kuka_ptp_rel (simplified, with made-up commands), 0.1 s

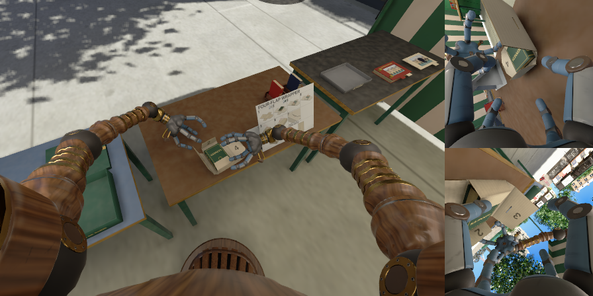R joints 29 60 -116 54 -17 70 55, 618 22 126, -36 90 -25, -11 23 97, 157, tips 0 -87 179, 90 0 179, 0 90 179, -90 -1 179. L joints 44 60 -100 49 131 -71 -64, 724 212 101, -10 -81 -58, -65 49 -58, 132, tips 0 76 179, 76 0 179, 0 -75 179, -75 0 178. Torso joints 556. Base. Camera 106 8 948, 55 5 -84, 9 -100 0

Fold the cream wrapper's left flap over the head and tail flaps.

R: PTP_REL {A1 0.03, A2 0.02, A3 -0.02, A4 0.07, A5 -0.01, A6 -0.05, A7 0.01}
R: GRIP(195.4)
L: PTP_REL {A1 -4.41, A2 0.07, A3 1.85, A4 -5.09, A5 0.39, A6 -1.49, A7 -1.32}
L: GRIP(131.6)
